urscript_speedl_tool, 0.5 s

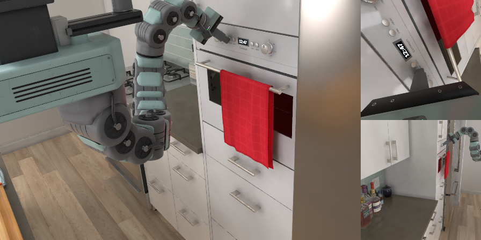R 126 338 1334, 57 58 58, -65 75 -10, 0. Camera 1813, -5 43 90, 99 10 0

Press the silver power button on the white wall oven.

speedl(in_tool([0.001, 0.078, -0.105, 0.00, 0.00, 0.00]), a=5)
rq_move(162)
